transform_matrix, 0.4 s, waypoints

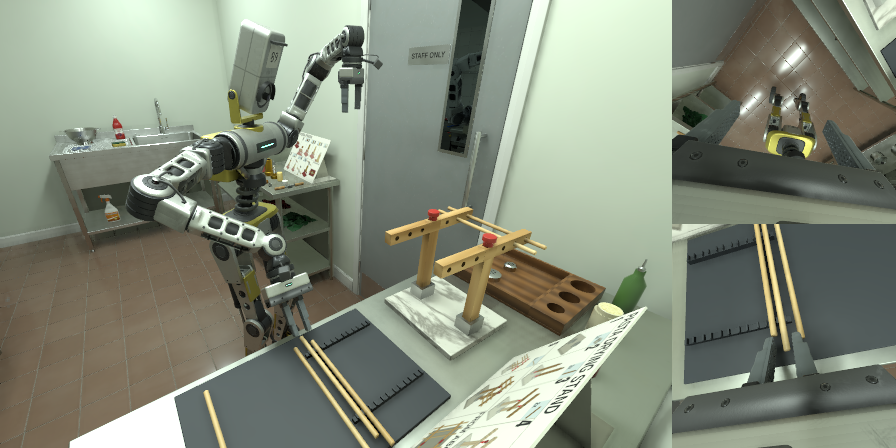R 484 -450 55, 55 -34 -77, -53 -85 0, 23. L 380 136 501, 0 0 -100, 0 -100 0, 110. Base. Camera 783 -926 602, -36 83 -44, 92 40 0
right matrix: 0.648 -0.532 0.545 0.484 -0.408 -0.847 -0.341 -0.450 0.643 -0.002 -0.766 0.055; gripper: 0.023
left matrix: 1.000 0.001 0.001 0.380 0.001 -1.000 -0.001 0.136 0.001 0.001 -1.000 0.501; gripper: 0.110
base: 0.000 0.000 0.000

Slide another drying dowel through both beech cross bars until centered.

right matrix: 0.643 -0.533 0.550 0.484 -0.415 -0.846 -0.335 -0.448 0.644 -0.013 -0.765 0.033
